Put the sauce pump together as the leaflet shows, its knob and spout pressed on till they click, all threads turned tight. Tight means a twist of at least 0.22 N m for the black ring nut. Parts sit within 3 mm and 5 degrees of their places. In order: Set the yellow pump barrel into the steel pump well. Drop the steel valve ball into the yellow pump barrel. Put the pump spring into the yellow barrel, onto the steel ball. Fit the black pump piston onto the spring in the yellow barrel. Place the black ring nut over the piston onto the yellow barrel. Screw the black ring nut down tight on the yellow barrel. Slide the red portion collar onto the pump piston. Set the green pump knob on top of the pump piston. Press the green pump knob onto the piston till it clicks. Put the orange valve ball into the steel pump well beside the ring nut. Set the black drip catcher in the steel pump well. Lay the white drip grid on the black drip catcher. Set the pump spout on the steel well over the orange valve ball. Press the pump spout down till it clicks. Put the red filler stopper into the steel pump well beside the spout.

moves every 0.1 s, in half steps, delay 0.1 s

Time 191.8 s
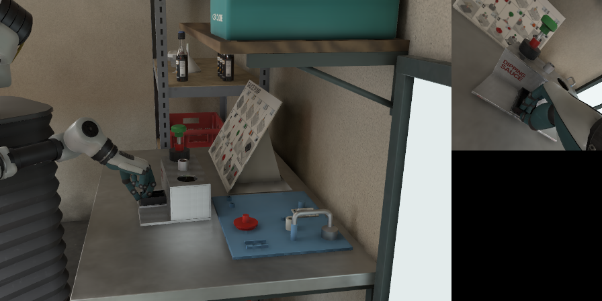C517 R445622545514599505597486520003t514537624i523555626m507556624r490542556l478542551e357578482

Rm500505501r500499504l500499503
Rt500497500i500504500r500498507l501498506
Rr500499504l500500504
Rr500500504
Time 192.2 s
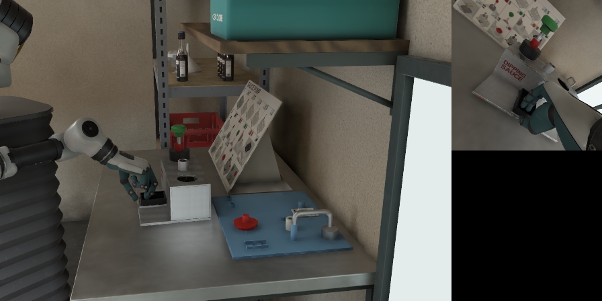C517 R445622545514599505597486520015t515532624i523562625m507562625r490541561l478540555e357578482

Rr500500502l500500502
Rr500500502
Rr500500502
Rr500500502l501500501
R498488498r500499501
R494470493r500499501
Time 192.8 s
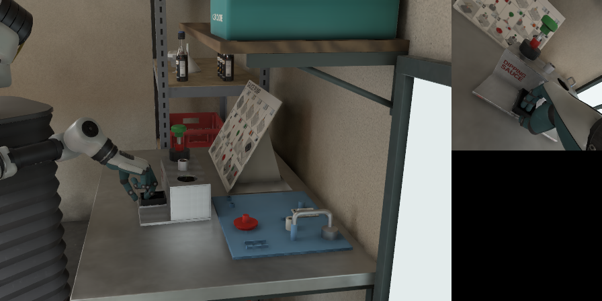C517 R444621545514599505597486520015t515532624i523562625m507561625r490541566l479540559e358578481

R481460478500502500500l500499501
R461462453500504500500
R451472443
R455484452500502500500
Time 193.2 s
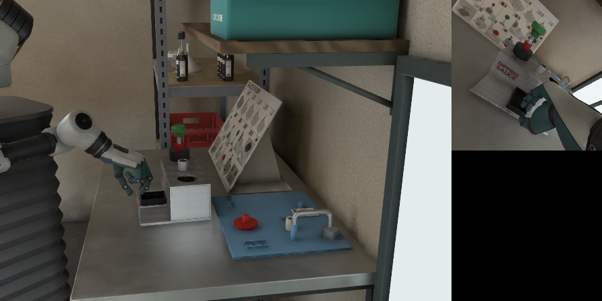C517 R439615538514599505597486518015t515532624i523562625m507561625r490540566l479539560e355568469

R467492470
R485496489500502500500
R496498501
hold
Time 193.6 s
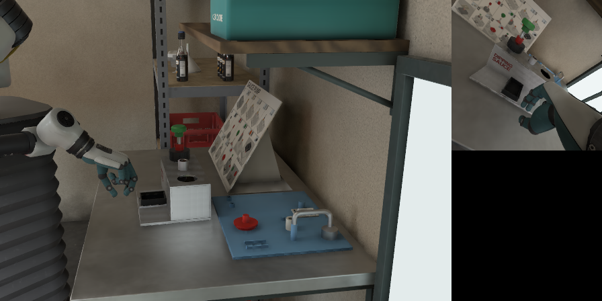C517 R434613532514599505597485517015t515532624i523562625m507561625r490540566l478539560e352562464

hold
hold
Rt500496501i500506502m499497498
Rt500482503i498521503m498486485
Rt500467501i497535501m499482468
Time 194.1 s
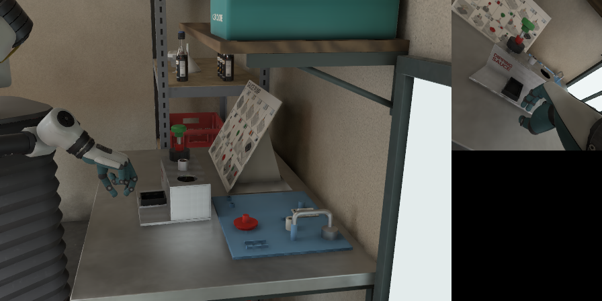C517 R434614532514599505598486517017t515530625i523565627m506560624r490540566l478539560e352562465

Rt501462498i495536497m500487458
Rt501472496i494524495m501496469
Ri495511496m501500483
Rm501499494
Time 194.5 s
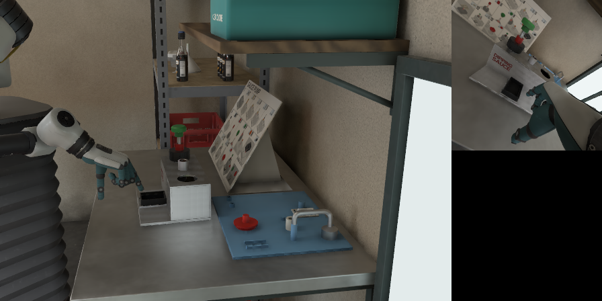C517 R434614532514599505598486517067t515491624i518603625m506544581r490540566l478539560e352562465

Rm500500495
hold
B503503509
B509508525
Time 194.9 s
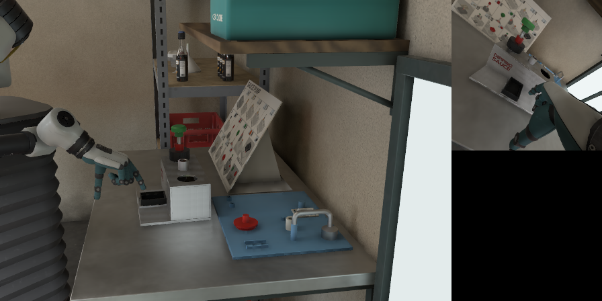C517 R434614532514599505597486517071t515488623i516605623m506544575r490540566l478539560e353562465

B515514541
B519516548
B518515544
B512511531
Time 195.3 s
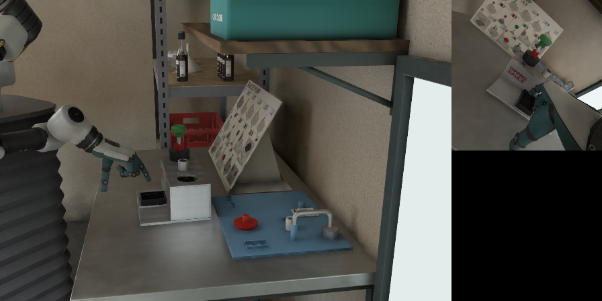C517 R436614554513599506595486529071t515488623i516605623m506544575r490540566l478539560e363563478

B505505514
hold
hold
hold
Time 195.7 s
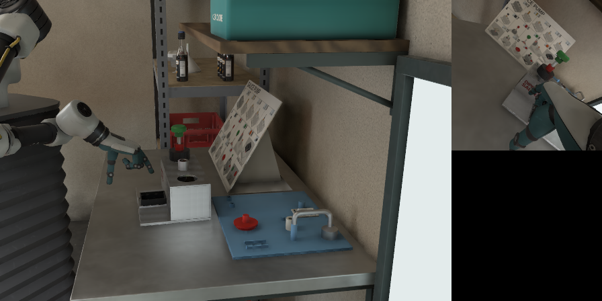C517 R435614560513599507593486533071t515488623i516606623m506544575r490540566l478539560e366562479

hold
hold
hold
hold
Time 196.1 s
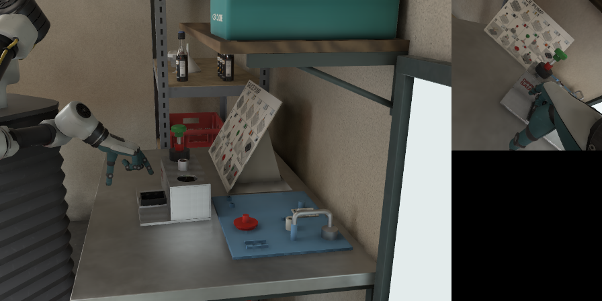C517 R435614560513599507593486532071t515488623i516606623m506544575r490540566l478539560e365562480

hold
hold
R502482496498506494500t499514501i499482502
R508466490497514488500t499516501i499481502
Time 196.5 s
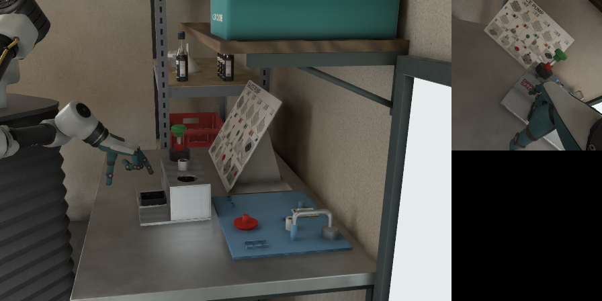C517 R436613559514599507594484531067t515491624i515602624m506544575r490540566l478539560e365562480

R513454481497522482500i500483501
R519452477499526478500t500511500i500488500
R527450475499530476500t500513500i500488500
R531452476501530476500t501514500i500488500
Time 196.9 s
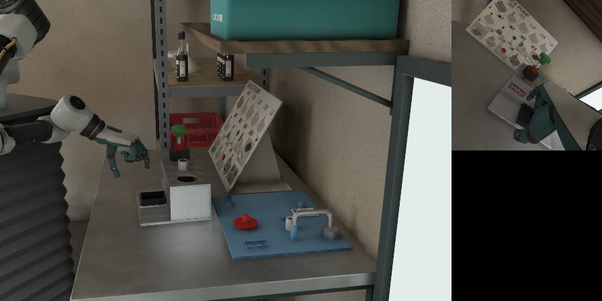C517 R439605555527596503595473518042t515507624i515583625m506544575r490540566l478539560e363562480

R537452478501532478500t500511500i500488500
R543456480503532480500t500509500i500488500
R551458486505534480500t500509500i500490500
R557460487507534482500t500509500i500495500
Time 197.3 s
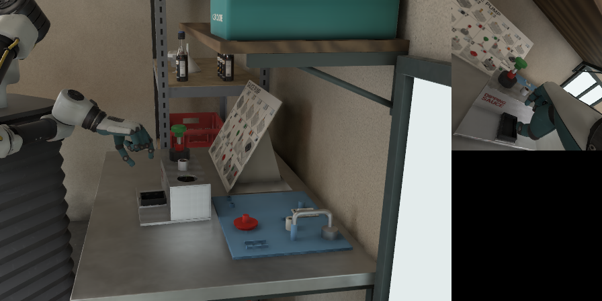C517 R448595549541591498591459496021t515520625i515568626m506544574r490540566l478539560e372564480

R566462493509534486500t500501499i500497499
R574466496512534489500t501506499i501491498m500500498r500501498l500501499
R584470502514536491500t500501500i500498500m500500499r500501500l501500500
R590472508514536493500t501508499i501494499m500500499r500500499l501500499
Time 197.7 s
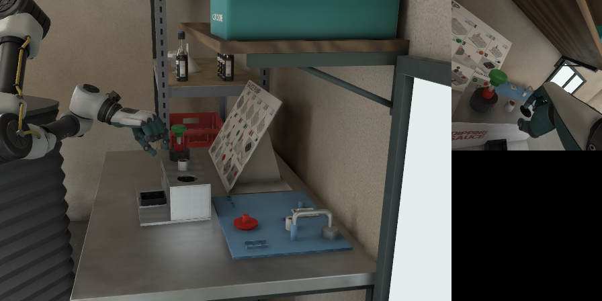C517 R462588548548587494583452471010t515527624i516561624m506544573r490540565l478539559e399564482

R597478509514536497500t500502501i499504501m500500501r500500501l500500501
R601480511516536499500t500504499i500497499r500499500l500500499
R603484511516534501500t499499501i499504501r500500501l500500501
R605488509516534503500
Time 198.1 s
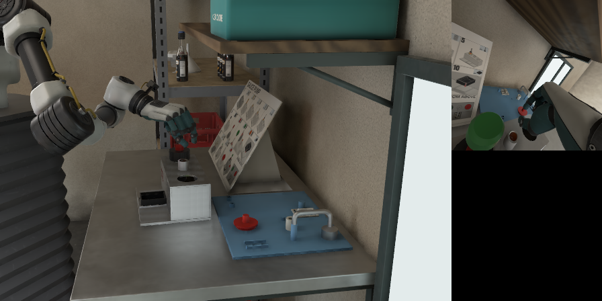C517 R483585549548587492572456447006t515531624i516560625m506544574r490540566l479539559e427555489

R606494505518534503500
R606500503520534503500
R606506499520532503500
R606512493520532503500
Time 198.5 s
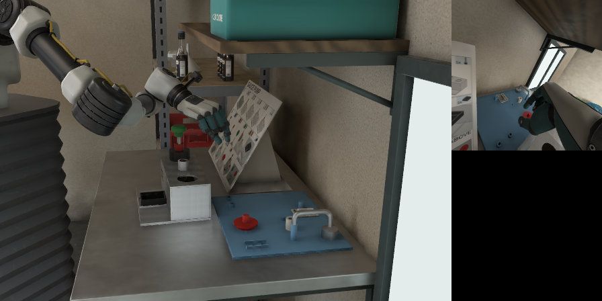C517 R505584550544590493558466426009t515530625i515563625m506544574r490540566l479539560e437554500

R603520483520530501500
R599526475522530499500
R594532465522528497500
R590538458522528497500
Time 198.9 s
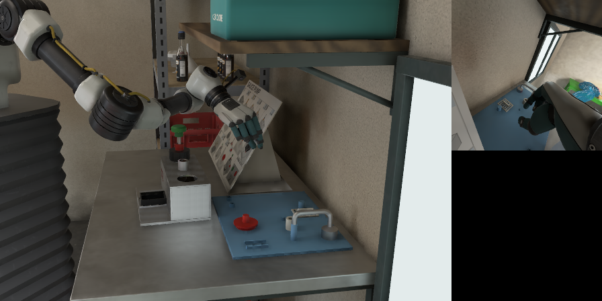C517 R526588546541591497539479410009t515530625i515563625m506544574r490540566l479539560e441558513

R584546452522524495500
R576554448522522493500
R566564449520520493500
R554572453516516493500
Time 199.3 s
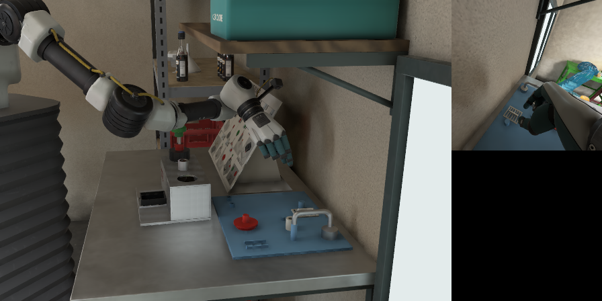C517 R544598536544590504522493403009t515530625i515563625m506544574r490540566l479539560e445559523

R535572468510510496500
R515564483506504498500
R502546496
R496530500
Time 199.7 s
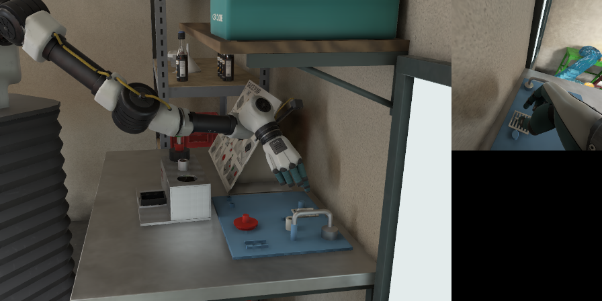C517 R551613530546589507515501401009t515530625i515563625m506544574r490540566l479539560e446560533

R494514502
hold
hold
hold
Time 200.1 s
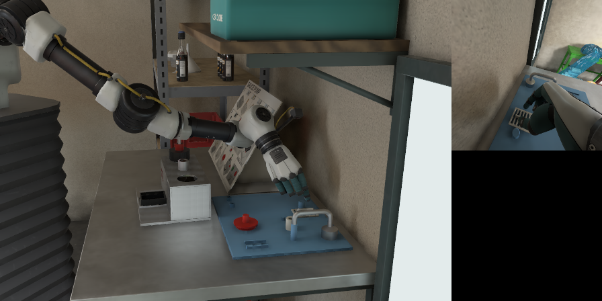C517 R551615530546588507515500401009t515530625i515563625m506544574r490540566l479539560e446560534

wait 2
R494494498
R492494498
R494494498
hold
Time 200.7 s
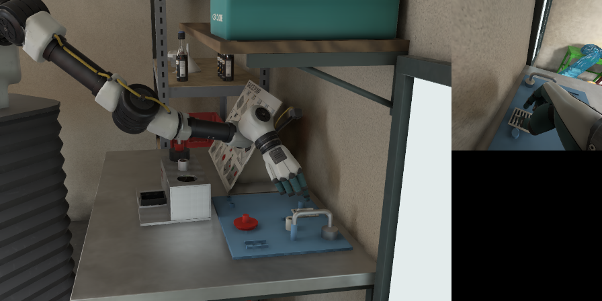C517 R550615530546589507515500401009t515530625i515563625m506544574r490540566l479539560e445561533

hold
R498510500
R498524500
R496532500
